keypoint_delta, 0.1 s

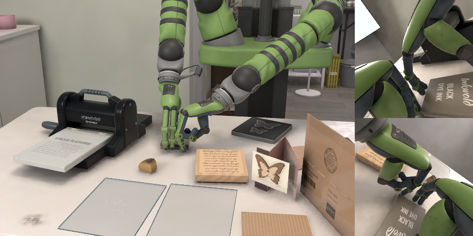R -19 466 1156, 0 100 0, -12 0 -99, 117, tips 15 -25 142, 23 107 144, 6 107 144. L 17 471 1083, -31 94 -14, 85 34 40, 0, tips 22 -48 91, 15 -41 144, 6 -34 81. Camera 1225, 0 33 94, 100 1 0

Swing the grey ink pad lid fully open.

R500501500500500492502500509t500506501i500495500m500496500 L501501500499501500499501500t500500500i500499500m500501500
